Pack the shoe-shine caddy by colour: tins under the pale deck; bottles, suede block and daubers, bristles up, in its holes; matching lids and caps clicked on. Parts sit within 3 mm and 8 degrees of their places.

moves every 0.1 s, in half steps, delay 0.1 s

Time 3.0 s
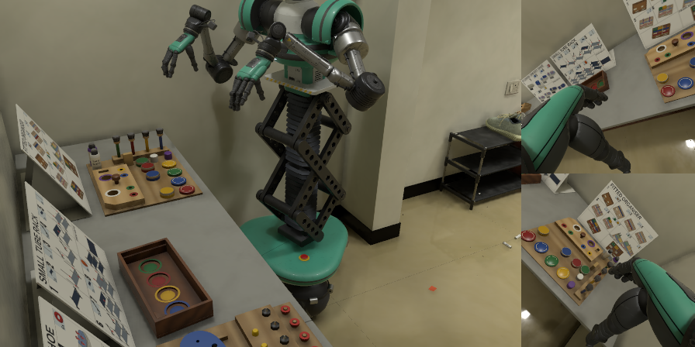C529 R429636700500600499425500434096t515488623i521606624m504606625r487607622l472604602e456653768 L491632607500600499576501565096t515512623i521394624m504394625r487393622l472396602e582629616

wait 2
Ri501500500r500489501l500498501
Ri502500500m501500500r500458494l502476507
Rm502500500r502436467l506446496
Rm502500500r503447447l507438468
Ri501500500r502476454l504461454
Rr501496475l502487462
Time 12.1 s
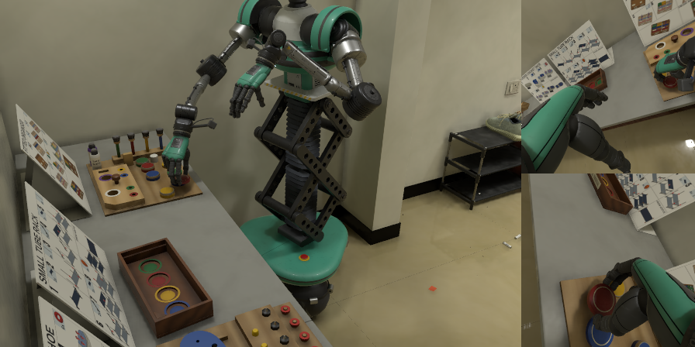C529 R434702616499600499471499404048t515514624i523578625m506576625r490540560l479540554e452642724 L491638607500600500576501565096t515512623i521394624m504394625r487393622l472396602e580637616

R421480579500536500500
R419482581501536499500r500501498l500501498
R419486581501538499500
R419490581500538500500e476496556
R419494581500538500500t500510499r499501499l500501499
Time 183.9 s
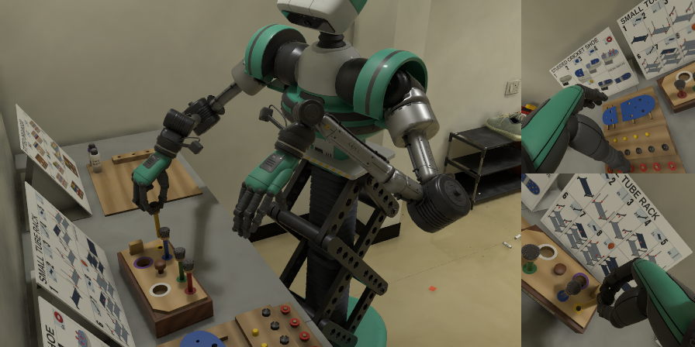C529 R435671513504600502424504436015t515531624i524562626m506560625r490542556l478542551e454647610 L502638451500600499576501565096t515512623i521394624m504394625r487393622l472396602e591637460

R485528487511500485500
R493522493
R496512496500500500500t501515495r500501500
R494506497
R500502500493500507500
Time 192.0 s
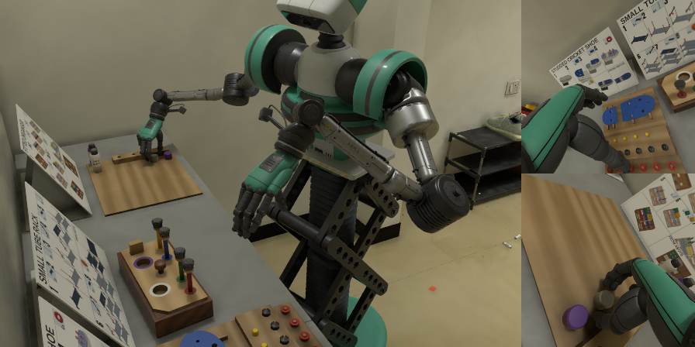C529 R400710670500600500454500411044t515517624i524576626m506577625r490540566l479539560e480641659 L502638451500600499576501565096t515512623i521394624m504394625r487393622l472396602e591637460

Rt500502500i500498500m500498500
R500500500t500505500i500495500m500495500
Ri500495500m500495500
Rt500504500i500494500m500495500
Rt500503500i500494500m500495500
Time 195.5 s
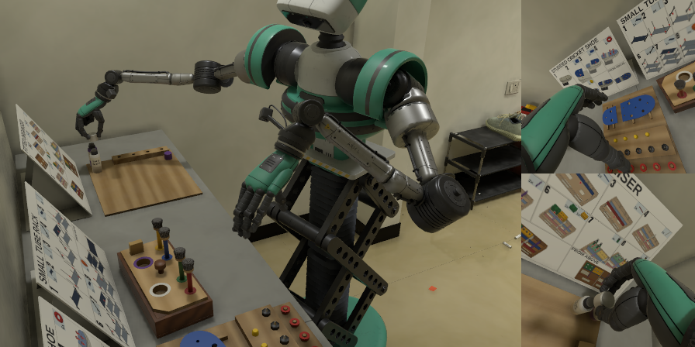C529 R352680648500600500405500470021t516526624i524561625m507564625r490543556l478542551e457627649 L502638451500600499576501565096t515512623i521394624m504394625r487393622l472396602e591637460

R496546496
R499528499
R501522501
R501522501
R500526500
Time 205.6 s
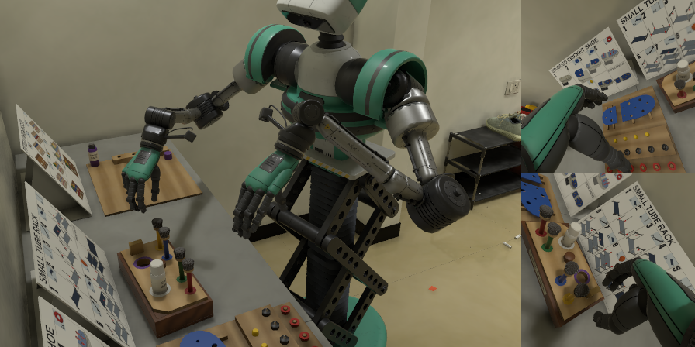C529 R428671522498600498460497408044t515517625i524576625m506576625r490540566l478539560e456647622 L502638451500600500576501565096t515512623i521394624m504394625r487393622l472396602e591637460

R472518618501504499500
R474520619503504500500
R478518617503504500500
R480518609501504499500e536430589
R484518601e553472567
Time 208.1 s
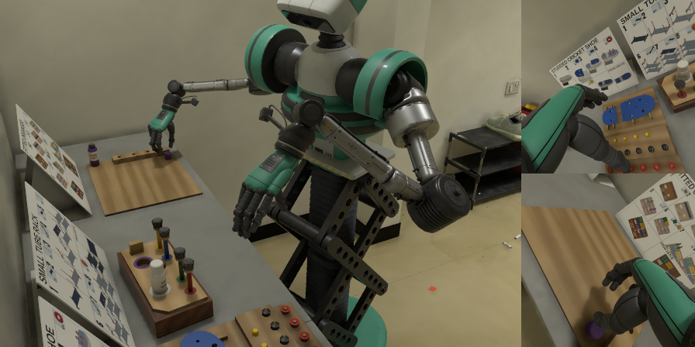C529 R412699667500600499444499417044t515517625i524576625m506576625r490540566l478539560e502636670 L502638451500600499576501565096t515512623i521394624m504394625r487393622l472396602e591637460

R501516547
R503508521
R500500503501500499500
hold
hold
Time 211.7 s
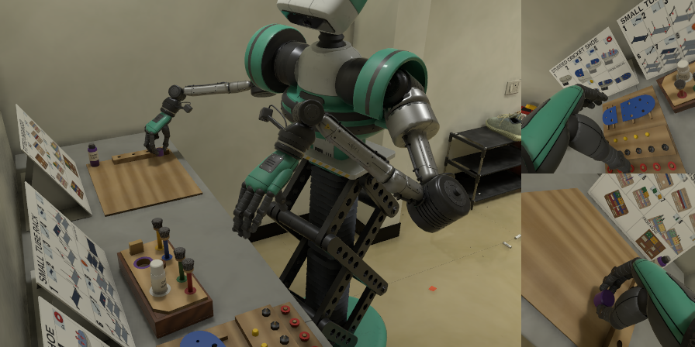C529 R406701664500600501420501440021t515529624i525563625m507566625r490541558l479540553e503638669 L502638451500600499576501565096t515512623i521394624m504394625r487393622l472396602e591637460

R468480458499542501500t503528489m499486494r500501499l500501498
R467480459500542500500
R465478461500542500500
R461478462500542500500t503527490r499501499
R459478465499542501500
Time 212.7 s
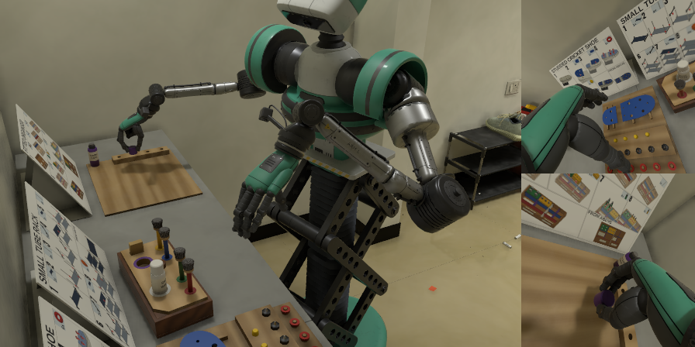C529 R385690647501600500400501508021t516529624i525563625m506566625r490542556l478541551e493638667 L502638451500600499576501565096t515512623i521394624m504394625r487393622l472396602e591637460

R409464502500538500500
R399462519501530501500
R398464532501520501500
R410470543500510503500
R423476547500504503500e432448471
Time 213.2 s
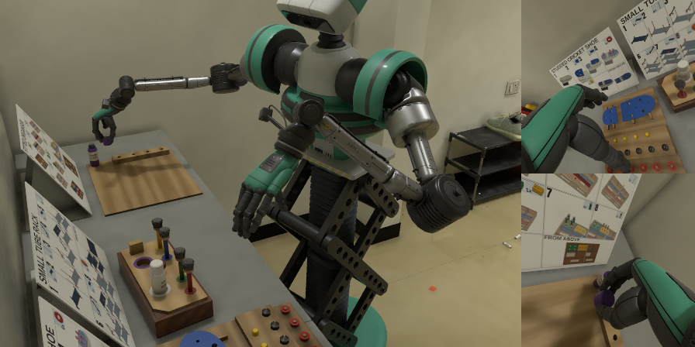C529 R362683650501600500405501533021t516529624i525563625m506566625r490542556l478541551e470631660 L502638451500600499576501565096t515512623i521394624m504394625r487393622l472396602e591637460

R435482549500502503500e439458466
R442484550
R451494542
R469500526
R486502509
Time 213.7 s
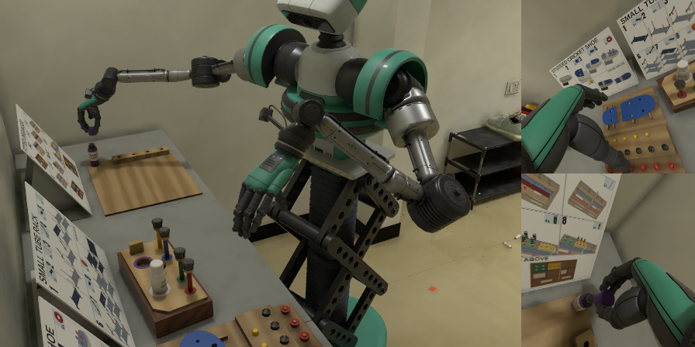C529 R347679661500600499406501534021t516529624i525563625m506566625r490542556l478541551e455623649 L502638451500600499576501565096t515512623i521394624m504394625r487393622l472396602e591637460

hold
hold
hold
hold
hold
R500500497
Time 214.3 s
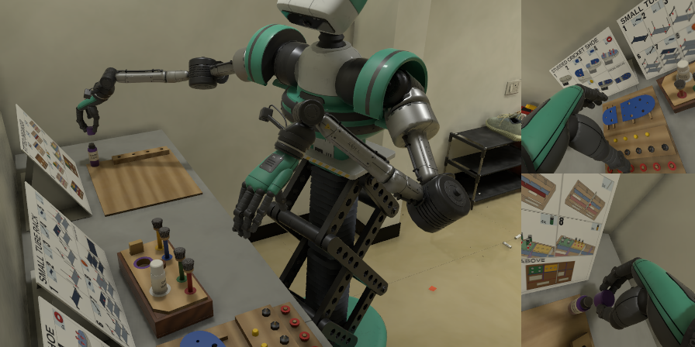C529 R346679662500600500406500534021t516529624i525563625m506566625r490542556l478541551e453623647 L502638451500600499576501565096t515512623i521394624m504394625r487393622l472396602e591637460

hold
hold
hold
R496526496499500499500t504528489i497485495m499485493r500501500
R492548490t504529489m499484493
R494550489
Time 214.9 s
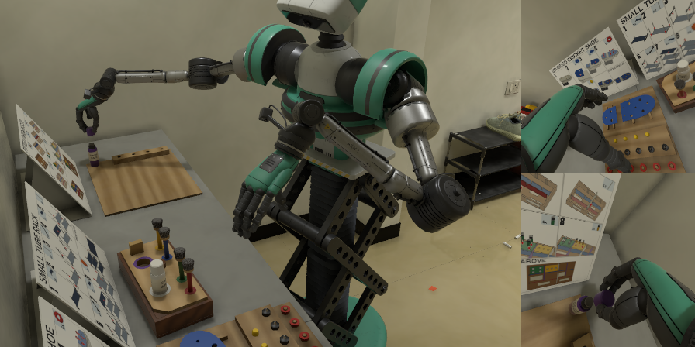C529 R346680661500600500406500533021t516529624i525563625m506566625r490542556l478541551e453624646 L502638451500600499576501565096t515512623i521394624m504394625r487393622l472396602e591637460

R498532496
R500522500
R501522501
R500526500
R501528501
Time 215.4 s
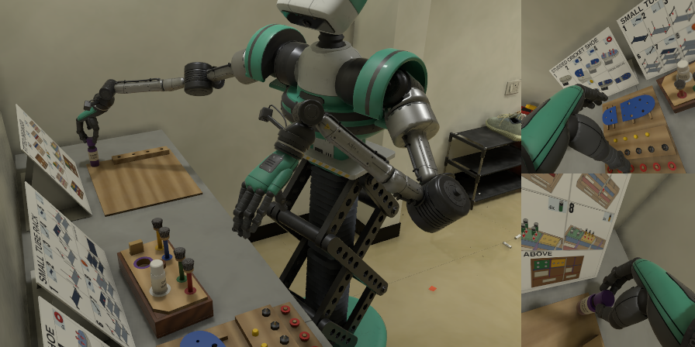C529 R345689660500600499406501533020t517529624i524563625m505565625r490543556l478541551e450626640 L502638451500600499576501565096t515512623i521394624m504394625r487393622l472396602e591637460

R500528500t501530488
R501528501
R503530500
hold
R501526501501500496500m501487495
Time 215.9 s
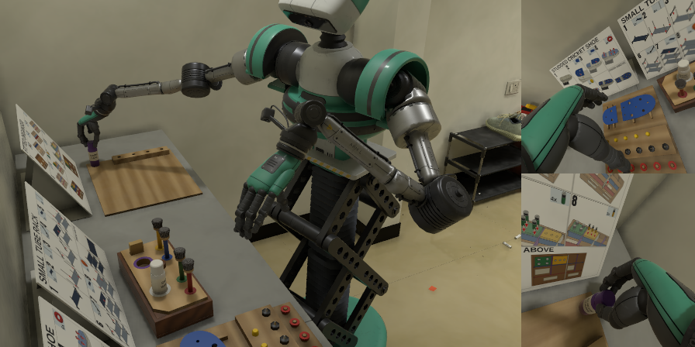C529 R344693660499600499406499533019t517529624i525562625m505565624r490543556l478541551e448626636 L502638451499600500576501565096t515512623i521394624m504394625r487393622l472396602e591637460

hold
hold
hold
R503500500t501527490i497488496m500489496l500501500
R503478497t500524492i497490497m500490497
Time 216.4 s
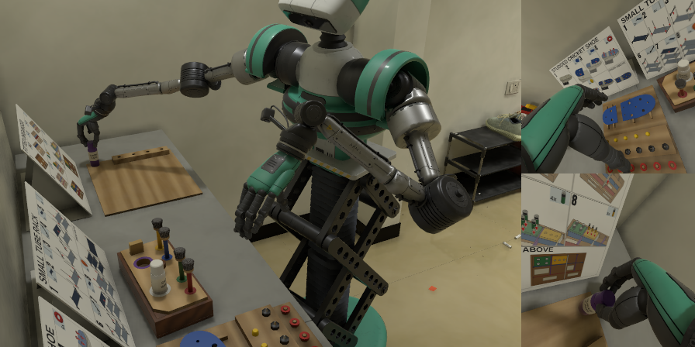C529 R344693660499600500406499533020t517529624i525562625m506565624r490543556l478541551e447625635 L502638451499600500576501565096t515512623i521394624m504394625r487393622l472396602e591637460

R504468493t500522493m500490497
R508462483500496500500t501521493i498490497m500490496
R522466455500492500500t501520494i498491497m500490496
R534468426499486501500t502519494m500491496
R545474406500482500500t502518494
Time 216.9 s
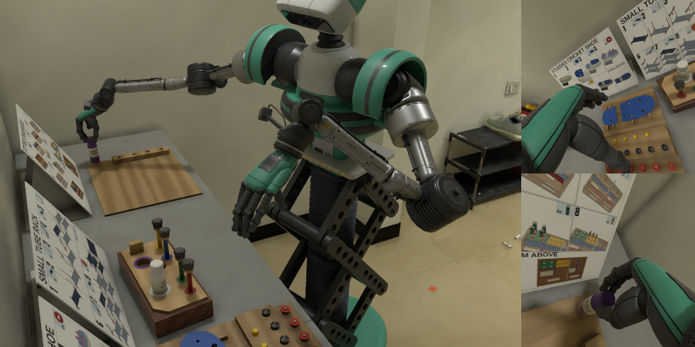C529 R346687656501600500405501531021t516529624i524563625m506566625r490543556l478542551e454627645 L502638451500600499576501565096t515512623i521394624m504394625r487393622l472396602e591637460

R551478395500480500500e540482555
R551480390499480499500i499492497m500492497
R555480388499480499500
R554478390499480499500
R555480391499480499500t501517495
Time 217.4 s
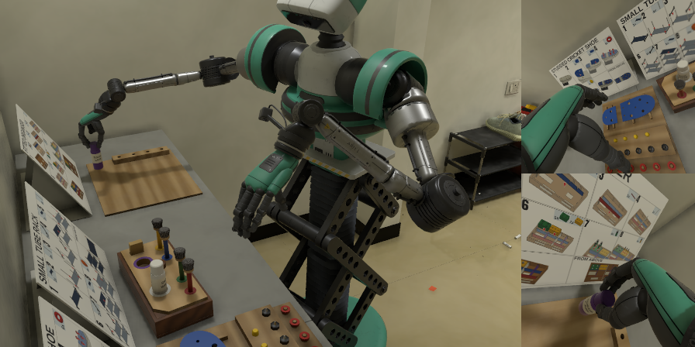C529 R359681631500600501401500516021t517529624i524563625m506566625r490543556l478542551e463624657 L502638451500600499576501565096t515512623i521394624m504394625r487393622l472396602e591637460

R552480391499480499500
R554482392499478499500e499496501
R552482391499478499500
R554482392499480499500
R554480392499480499500
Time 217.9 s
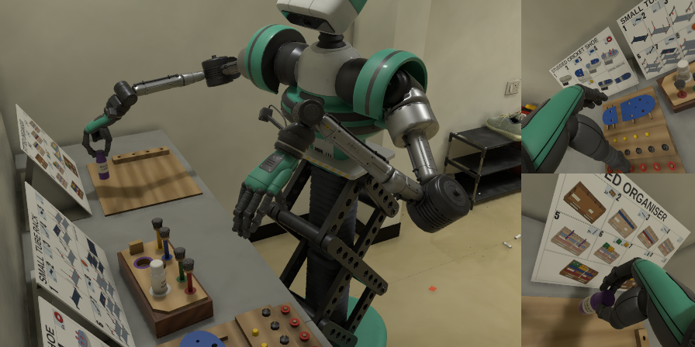C529 R373677604500600500400500499021t516529624i525563625m506566625r490543556l478542551e464625658 L502638451500600499576501565096t515512623i521394624m504394625r487393622l472396602e591637460

R554482392500480500500
R554482392500480500500
R554484392499482499500
R554486392499480499500
R554486392499480499500
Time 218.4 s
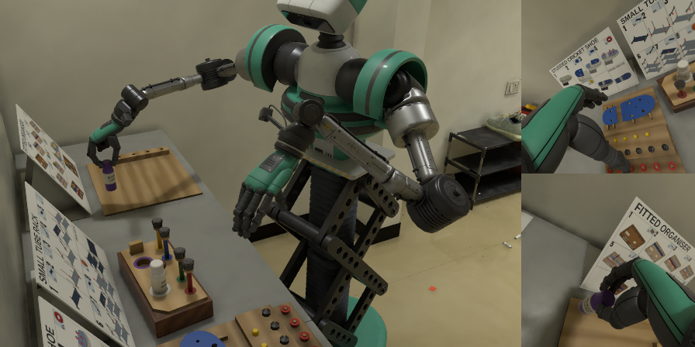C529 R387672578500600500402500482021t516529624i525563625m506566625r490543556l478542551e460627653 L502638451500600499576501565096t515512623i521394624m504394625r487393622l472396602e591637460

R554486392500480500500
R554486392500480500500
R554486392499480499500
R555486391499480499500
R554488392499480499500
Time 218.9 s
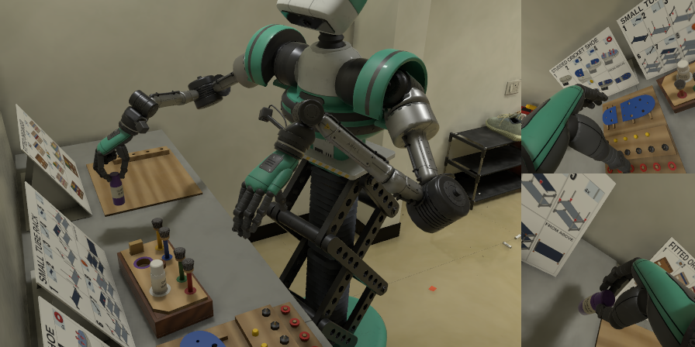C529 R400669551500600500406500465021t516529624i525563625m506566625r490543556l478542551e455638637 L502638451500600499576501565096t515512623i521394624m504394625r487393622l472396602e591637460

R555488394500480500500t502517495i498492498m499491497
R555488394499480499500
R555488391499480501500
R554494392499480501500e494508414
R555498394500480500500
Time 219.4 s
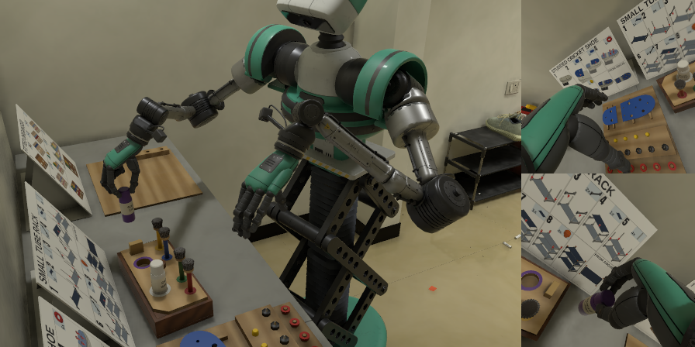C529 R413666526501600500413500451021t517529624i524564625m505566625r490543556l478542551e452644616 L502638451500600499576501565096t515512623i521394624m504394625r487393622l472396602e591637460

R554502395499482499500
R553508397499482499500
R540512423499486501500
R523514456499490501500
R509524484
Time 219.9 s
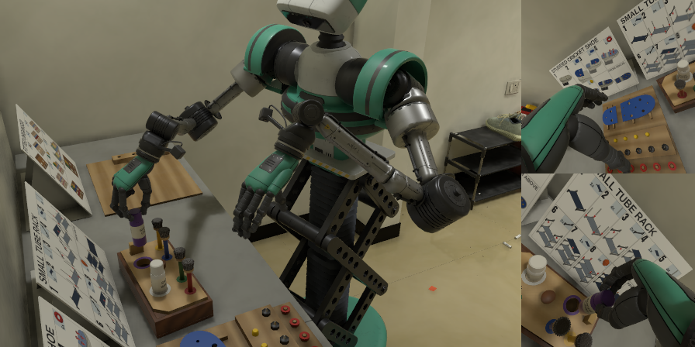C529 R427667499500600500423500437021t517529624i524564625m505566625r490543556l478542551e453645596 L502638451500600499576501565096t515512623i521394624m504394625r487393622l472396602e591637460

R503532494
R501528499
R500512500
hold
hold
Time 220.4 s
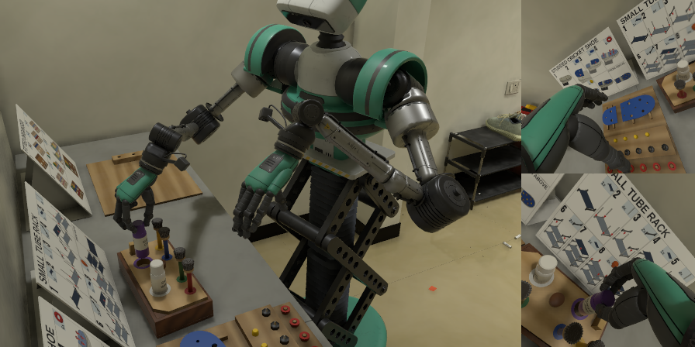C529 R428672496500600499424500435021t517529624i524564625m505566625r490543556l478542551e455647595 L502638451500600499576501565096t515512623i521394624m504394625r487393622l472396602e591637460

hold
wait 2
R501498501
Rt500517495
hold
hold
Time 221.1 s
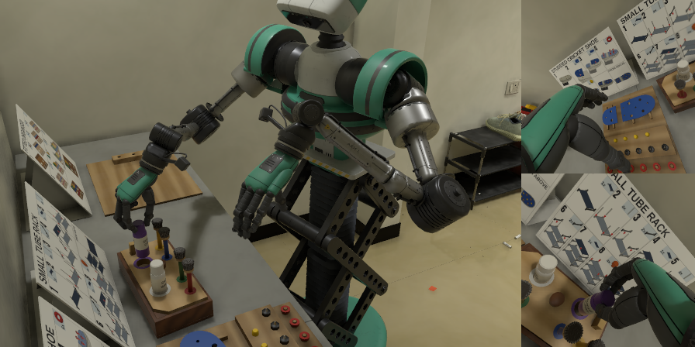C529 R429672496500600499424499435021t517529624i524564625m505566625r490543556l478542551e455647595 L502638451500600499576501565096t515512623i521394624m504394625r487393622l472396602e591637460

R494514497505500494500
R488528495509500487500
R490532493508500488500
R493524496504500493500
R494514495
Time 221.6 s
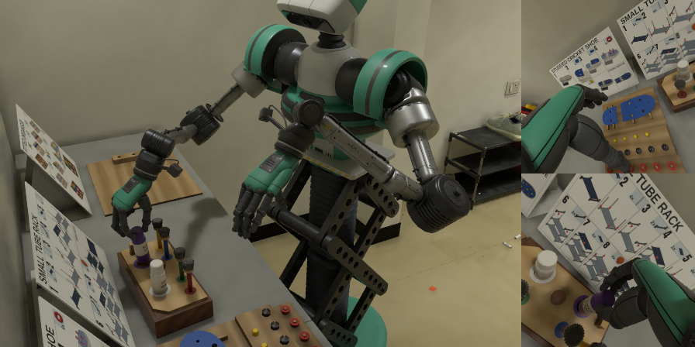C529 R427677495506600504424508435021t517529624i524564625m505566625r490543556l478542551e455647592 L502638451500600499576501565096t515512623i521394624m504394625r487393622l472396602e591637460

R494506495
R500502500497500506500
R506504505493500510500
R510506509492500512500
R510506509492500509500
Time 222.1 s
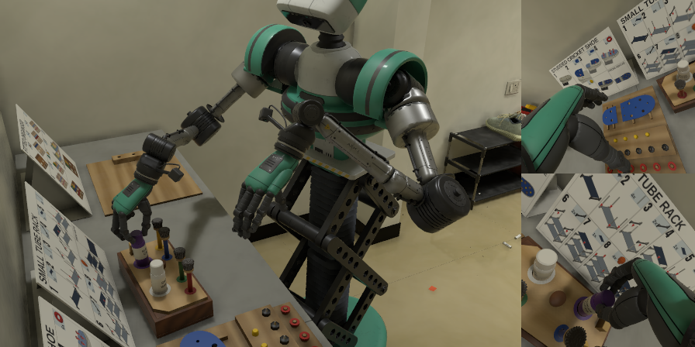C529 R427679495503600502424503435021t517529624i524564625m505566625r490543556l478542551e456648593 L502638451500600499576501565096t515512623i521394624m504394625r487393622l472396602e591637460

R508506510495500506500
R506508505496500504500
hold
Rt499516495m501491496
hold
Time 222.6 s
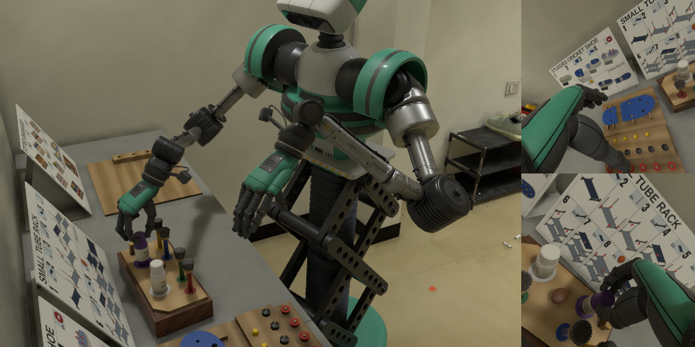C529 R428681497499600498424498435021t517529624i524564625m505566625r490543556l478542551e457650597 L502638451500600499576501565096t515512623i521394624m504394625r487393622l472396602e591637460

hold
R500508500
R500516500t501512497i498494498m500493497
R501516501t500504499i499498499m500497499
Rt500499500i500501500m500501500
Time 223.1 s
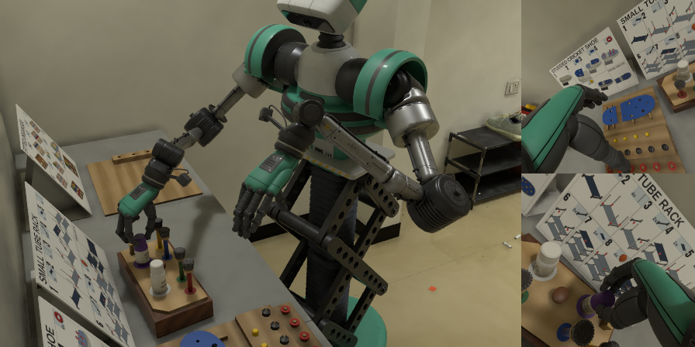C529 R428683496499600498424498435021t516529624i524563625m506566625r490543556l478542551e457650597 L502638451500600499576501565096t515512623i521394624m504394625r487393622l472396602e591637460

Rt500499500i500501500
Rt500499500i500502500m500502500
Rt500498500i500503500m500502500
Rt500494500i500507500m500506500r500499501l500499501
R500500500t500494500i500508500m500507500r500500503l501498504
Ri500506500m500505500r500499505
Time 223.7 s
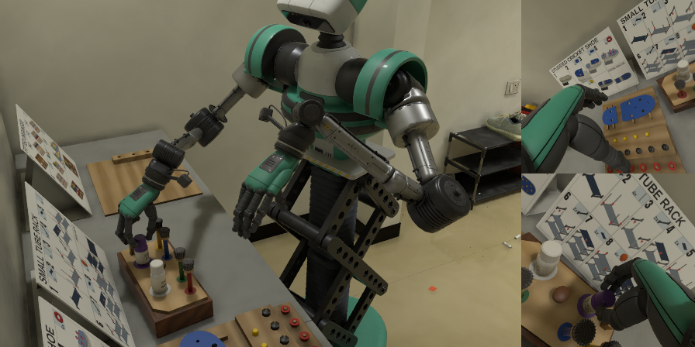C529 R428683497499600498424498435029t516525624i524568625m506570625r490543556l478542551e458651598 L502638451500600499576501565096t515512623i521394624m504394625r487393622l472396602e591637460

Rt499498500i500502500m500501500r500497505l501498506
R500494500m500498500r500498505l500500503e494494500
R500476500r500499504l500500503e489488498
R503454500t500497500i499503500m500502500r500501503
R509438502t500491500i500509500m500508500r500500502l501500502
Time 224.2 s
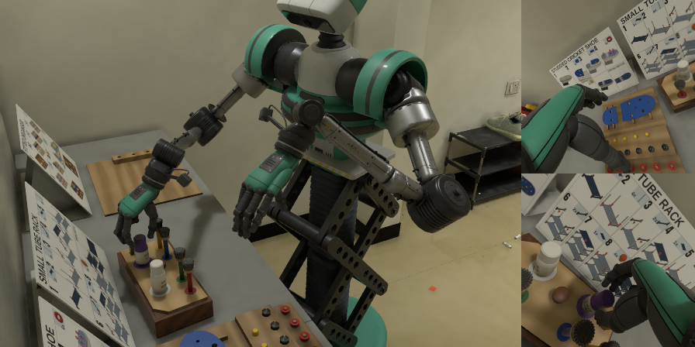C529 R428682497499600498424498435038t515520624i524573625m506573625r490540563l478540557e457650598 L502638451500600499576501565096t515512623i521394624m504394625r487393622l472396602e591637460

R517432508501500499500t500489500i500511500m500511500r500500502
R533428514i500508500
R548428519503500497500l500499501
R548438522
R541454518503500497500
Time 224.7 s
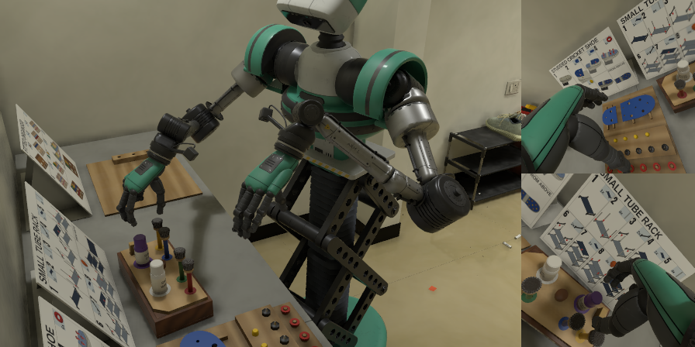C529 R434665499499600498424499435059t515510624i524584625m506584625r490541566l479540559e454647597 L502638451500600499576501565096t515512623i521394624m504394625r487393622l472396602e591637460

R523476510
R509490502
hold
hold
hold
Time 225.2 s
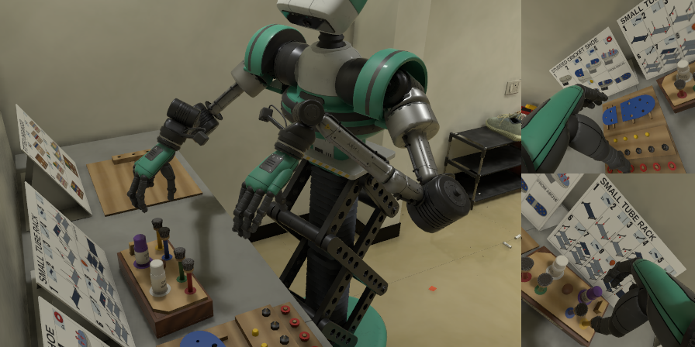C529 R440659502501600500424500436060t515509624i524584625m506584625r490541566l478539560e454646596 L502638451500600499576501565096t515512623i521394624m504394625r487393622l472396602e591637460

hold
hold
hold
hold
hold
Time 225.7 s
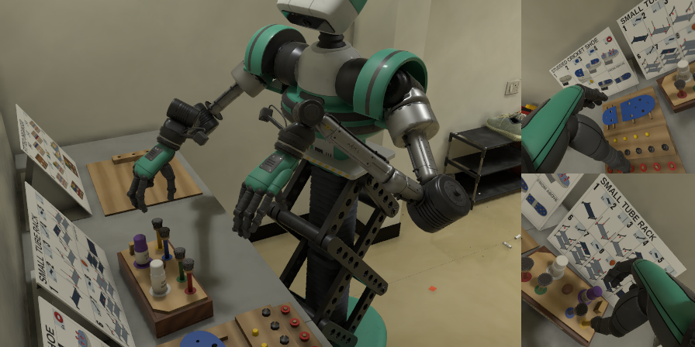C529 R440659502501600500424500435060t515509624i524584625m506584625r490541566l478539560e454646596 L502638451500600499576501565096t515512623i521394624m504394625r487393622l472396602e591637460

hold
hold
hold
hold
hold
